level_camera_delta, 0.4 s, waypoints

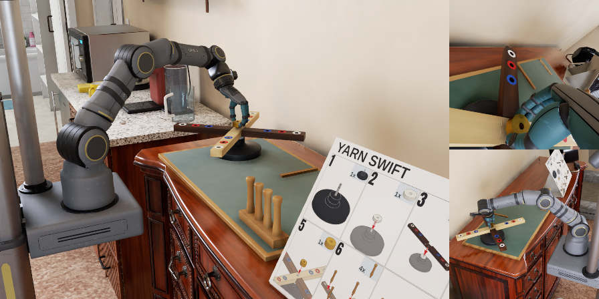R 37 451 1545, 1 100 1, 63 0 -78, 25, tips 12 18 104, 17 55 105, 4 57 105. Base. Camera 565, -1 33 94, 100 2 0

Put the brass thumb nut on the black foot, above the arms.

R498500499499531500485t502515497i500491498m500494498
